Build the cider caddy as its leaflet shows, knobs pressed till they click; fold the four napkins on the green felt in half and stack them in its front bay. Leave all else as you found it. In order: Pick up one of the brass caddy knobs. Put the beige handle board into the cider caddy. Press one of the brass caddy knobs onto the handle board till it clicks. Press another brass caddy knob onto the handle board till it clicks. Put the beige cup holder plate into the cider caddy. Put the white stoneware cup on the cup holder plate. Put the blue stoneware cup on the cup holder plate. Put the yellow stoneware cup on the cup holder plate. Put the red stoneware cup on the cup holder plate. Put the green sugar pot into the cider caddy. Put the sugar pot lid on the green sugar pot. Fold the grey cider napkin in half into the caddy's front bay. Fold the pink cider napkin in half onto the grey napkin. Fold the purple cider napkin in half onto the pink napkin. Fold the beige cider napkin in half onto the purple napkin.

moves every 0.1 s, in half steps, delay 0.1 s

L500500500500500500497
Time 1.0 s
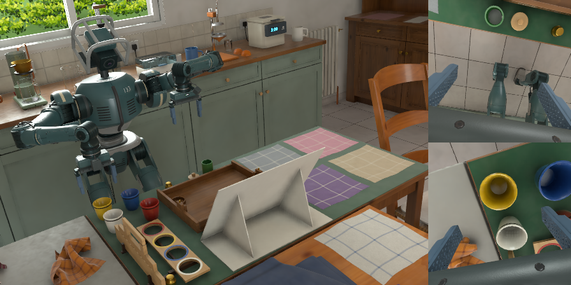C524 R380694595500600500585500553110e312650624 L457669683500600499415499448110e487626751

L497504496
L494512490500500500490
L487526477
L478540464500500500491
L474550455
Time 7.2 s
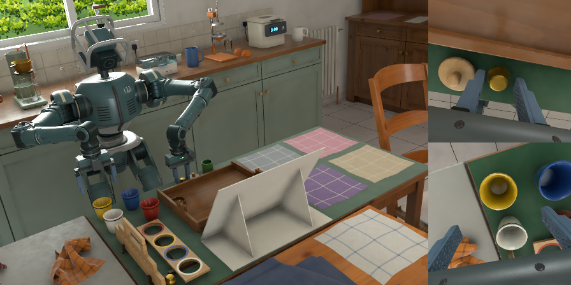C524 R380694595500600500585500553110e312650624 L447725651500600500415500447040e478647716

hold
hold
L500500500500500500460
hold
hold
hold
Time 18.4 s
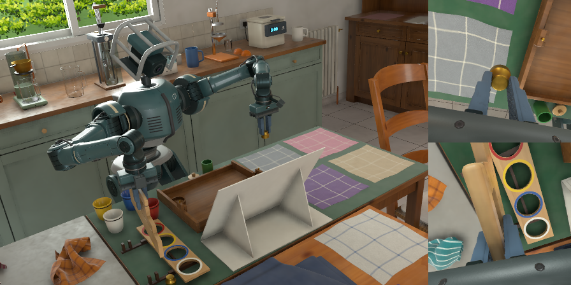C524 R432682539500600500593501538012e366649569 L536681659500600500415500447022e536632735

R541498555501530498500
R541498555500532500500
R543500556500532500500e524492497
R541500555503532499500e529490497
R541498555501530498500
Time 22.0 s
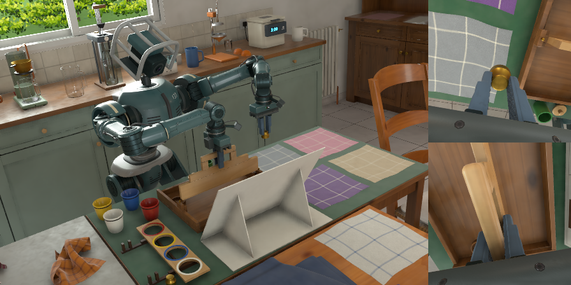C524 R489692613500600500556500417012e423644578 L536681659500600500415500447022e536632735

R499506502
R499502502
hold
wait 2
R500500500
R500502500
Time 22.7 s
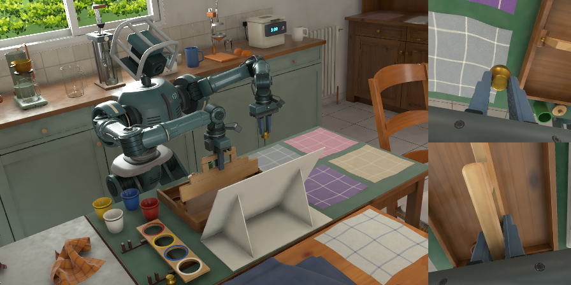C524 R489693613500600500556500417012e423645578 L536681659500600500415500447022e536632735

R500506500
R500508500
R500510500
R500510500
R500508500
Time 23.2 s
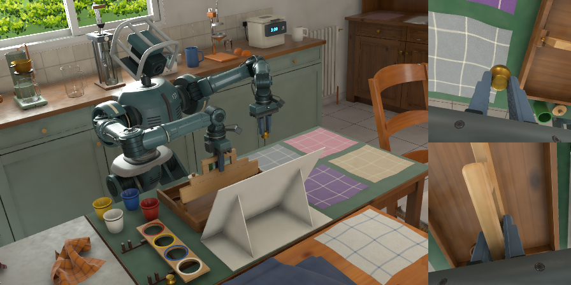C524 R489696613500600500556500417012e423647578 L536681659500600500415500447022e536632735

R500508500
R500506500
R499504502
R499502502
hold
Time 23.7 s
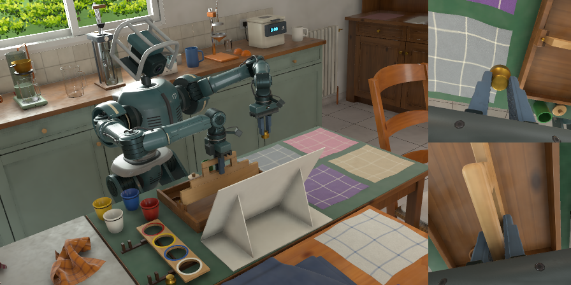C524 R489698613500600500556500417012e423648578 L536681659500600500415500447022e536632735

hold
R500498500
hold
R500502500
R500508500
R500514500
R500518500
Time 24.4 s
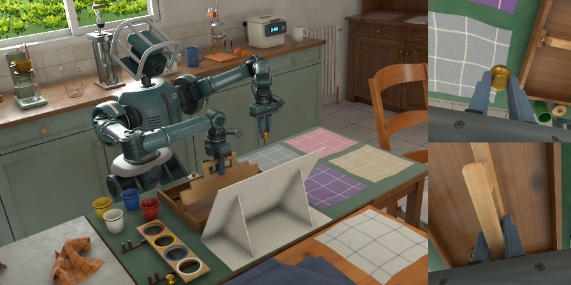C524 R489699613500600500556500417012e423649578 L536681659500600500415500447022e536632735

R500520500
R500520500
R498520499
R500518500
R500514500
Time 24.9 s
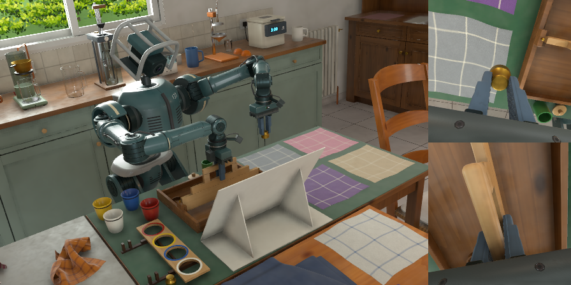C524 R489705613500600500556500417012e423652578 L536681659500600500415500447022e536632735

R500510500
R500508500
R500506500
hold
hold
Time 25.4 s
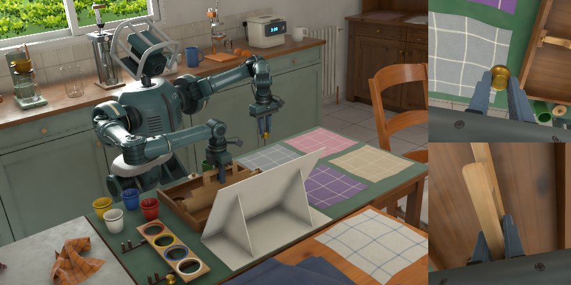C524 R489708613500600500556500417012e423653577 L536681659500600500415500447022e536632735

R500500500500500500504
hold
R500500500500500500514
hold
hold
hold
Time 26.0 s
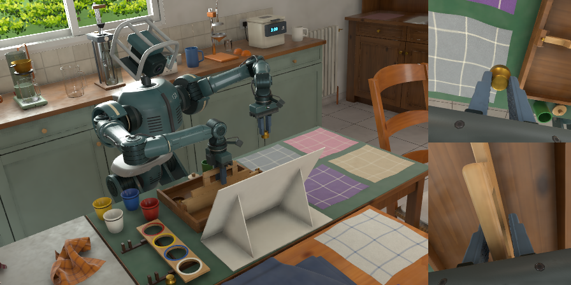C524 R489708613500600500556500417026e423653577 L536681659500600500415500447022e536632735

R500492500500500500510
R500478500
R500460500
R499440502
R500426500
